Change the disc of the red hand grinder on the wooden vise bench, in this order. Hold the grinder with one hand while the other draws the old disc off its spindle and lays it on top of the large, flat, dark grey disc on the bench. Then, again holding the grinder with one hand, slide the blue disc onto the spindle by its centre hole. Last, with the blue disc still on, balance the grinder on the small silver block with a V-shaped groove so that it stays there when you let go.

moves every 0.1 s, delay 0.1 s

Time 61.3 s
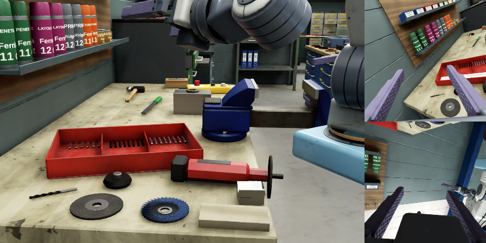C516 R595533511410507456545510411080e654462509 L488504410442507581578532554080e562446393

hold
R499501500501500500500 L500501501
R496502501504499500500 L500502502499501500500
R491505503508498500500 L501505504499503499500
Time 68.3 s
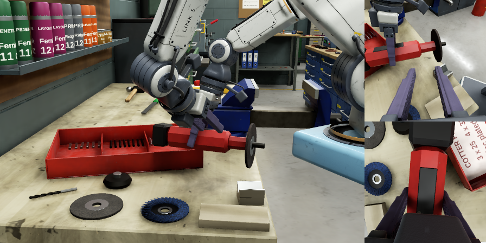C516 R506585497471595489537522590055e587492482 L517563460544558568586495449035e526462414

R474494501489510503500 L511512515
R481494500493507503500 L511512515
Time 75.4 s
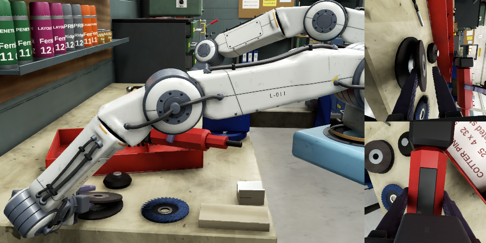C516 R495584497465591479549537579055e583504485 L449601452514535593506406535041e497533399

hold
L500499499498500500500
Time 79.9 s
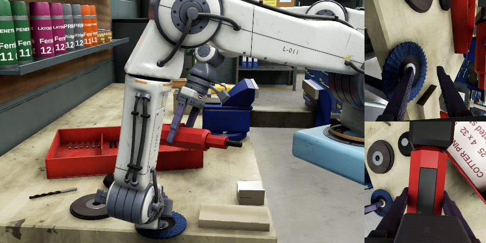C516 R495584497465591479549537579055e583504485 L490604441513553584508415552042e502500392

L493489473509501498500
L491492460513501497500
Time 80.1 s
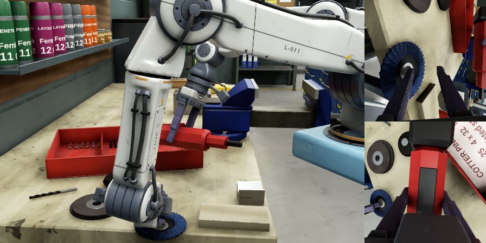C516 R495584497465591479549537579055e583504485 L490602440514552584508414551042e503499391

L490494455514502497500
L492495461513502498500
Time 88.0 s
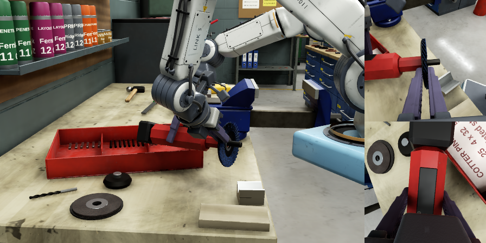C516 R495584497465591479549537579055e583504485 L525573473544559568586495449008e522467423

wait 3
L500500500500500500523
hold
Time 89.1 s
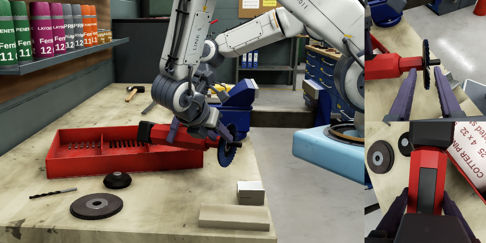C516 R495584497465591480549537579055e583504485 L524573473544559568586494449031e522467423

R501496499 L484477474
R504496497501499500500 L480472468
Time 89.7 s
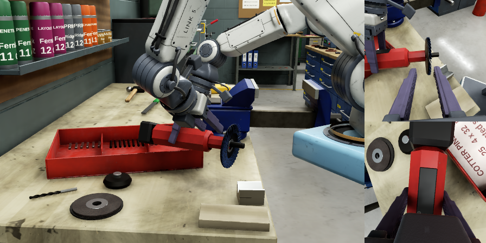C516 R497584496465592481547535581055e584500484 L517562461544559568586495450031e526462414

R549499468511484498500
R557499463513481498500
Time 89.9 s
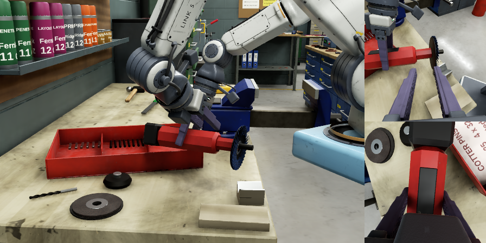C516 R502585492466593482542531585055e586493482 L515560458544559568586494449031e527461412

R561499461514480498500
R562499460514479497500
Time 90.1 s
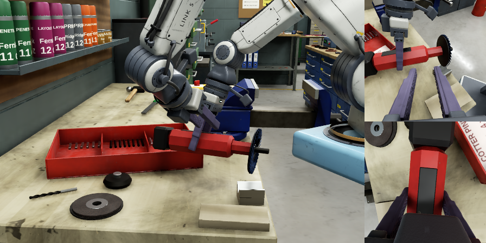C516 R511585487469594486533525591055e589484478 L515560458544559568586495449031e527461412

R561499461514480497500
R555503465512482497500
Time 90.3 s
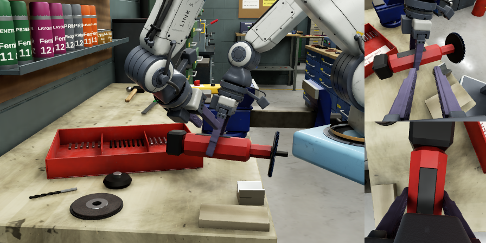C516 R521586480471595490523517596055e593477473 L515560458544559568586494449031e527461412

R547508470510484498500
R535517478508488498500
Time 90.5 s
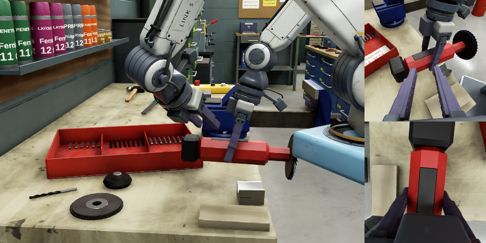C516 R530586475473596495512509599055e597471469 L515560458544559568586494449031e527461412

R524524485505492499500
R514526491503496499500
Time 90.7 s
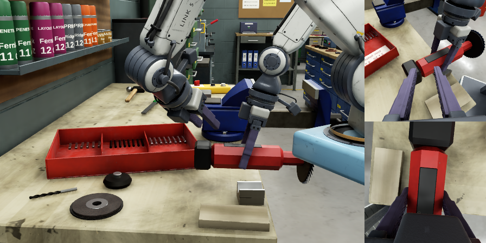C516 R537589470474597497504504600055e598469466 L515560458544559568586494449031e527461412

R508524495
R504518497
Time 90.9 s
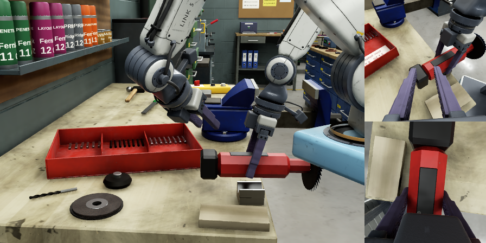C516 R540594469475597499501502600055e596471465 L515560458544559568586495449031e527461412

R502512499
R501507499
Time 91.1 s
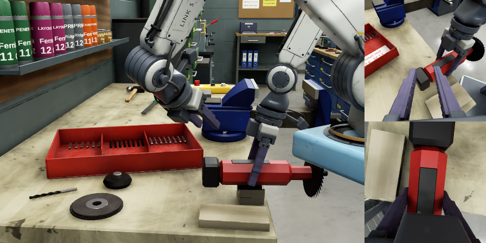C516 R541598468475597499501501600055e594473464 L515560458544559568586495449031e527461412

R501504500
R501502500
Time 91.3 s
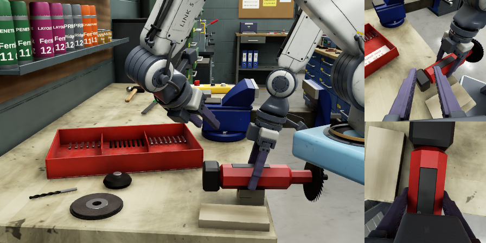C516 R541600468475597499501501600055e593475464 L515560458544559568586495449031e527461412

hold
hold
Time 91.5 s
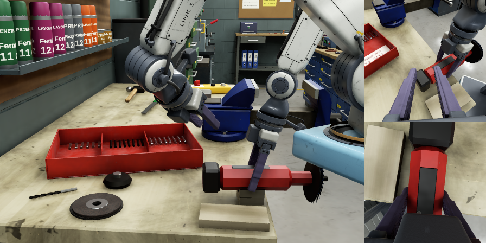C516 R541601468475597499501501600055e593475465 L515560458544559568586495449031e527461412

hold
R501496500500500500500
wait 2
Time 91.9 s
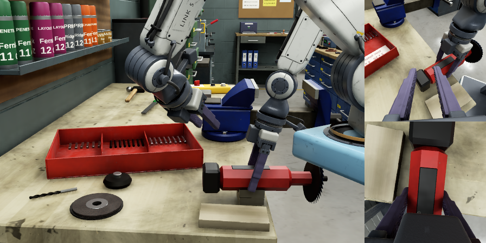C516 R541601468475597499501501600055e593475465 L515560458544559568586495449031e527461412

hold
R500500500500500500525
hold
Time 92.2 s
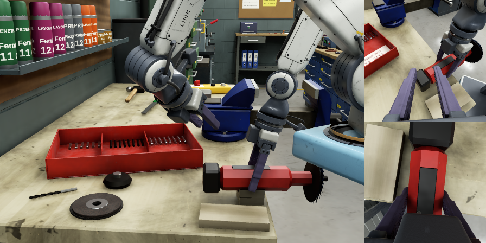C516 R541601468475597499501501600055e593475465 L515560458544559568586495449031e527461412

hold
hold
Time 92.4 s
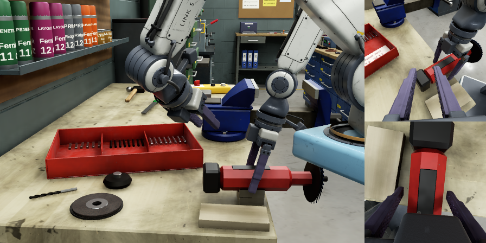C516 R541600468475597499501501600080e593475465 L515560458544559568586495449031e527461412

R501500499
R502496499
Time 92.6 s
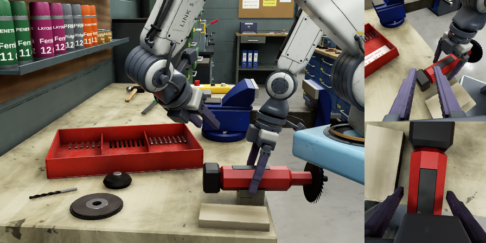C516 R541601468475597499501501600080e593475465 L515560458544559568586495449031e527461412

R503491499
R506478499
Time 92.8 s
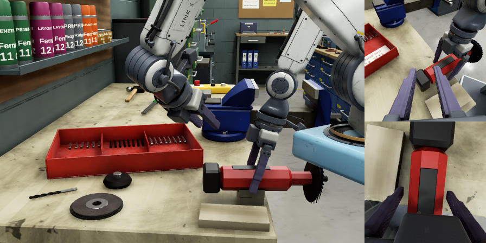C516 R541600468475597499501501600080e593475465 L515560458544559568586495449031e527461412

R510464499
R512453500500500501500
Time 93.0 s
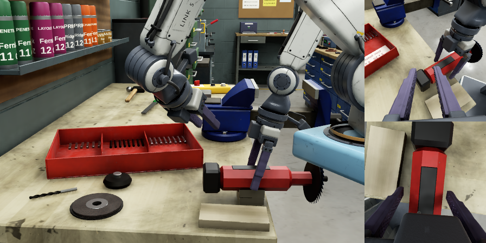C516 R542597468475597499501501600080e594473464 L515560458544559568586495449031e527461412

R514449500
R512456501
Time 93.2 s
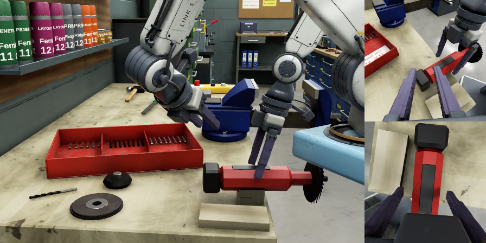C516 R544589468475597499501501600080e599468464 L515560458544559568586495449031e527461412

R509467500
R506481500
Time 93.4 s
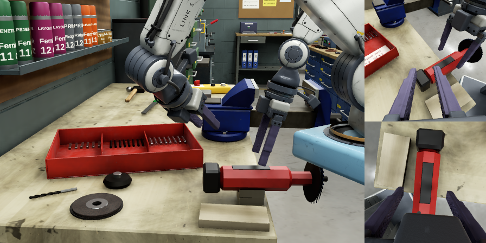C516 R546582468474597499501501600080e605462463 L515560458544559568586495449031e527461412

R503491500
hold
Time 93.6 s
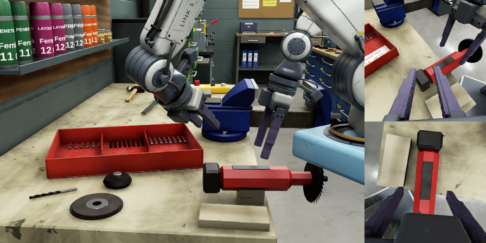C516 R547579468474597499501501600080e608460463 L515560458544559568586495449031e527461412

hold
hold
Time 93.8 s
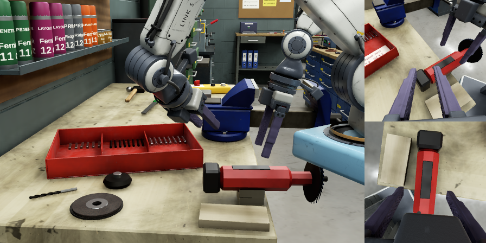C516 R547579468475597499501501600080e609459463 L515560458544559568586495449031e527461412

hold
hold
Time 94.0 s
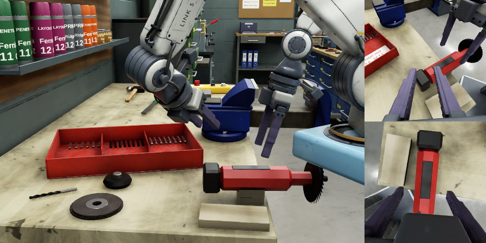C516 R547578468475597499501501600080e609459463 L515560458544559568586495449031e527461412

hold
hold
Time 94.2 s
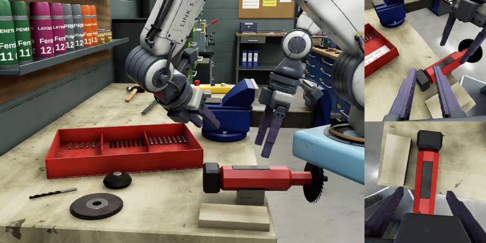C516 R547578468475597499501501600080e609459463 L515560458544559568586495449031e527461412

hold
hold
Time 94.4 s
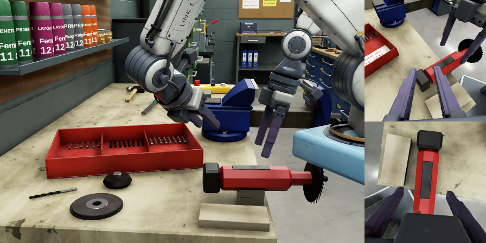C516 R547578468475597499501501600080e609459463 L515560458544559568586495449031e527461412

done
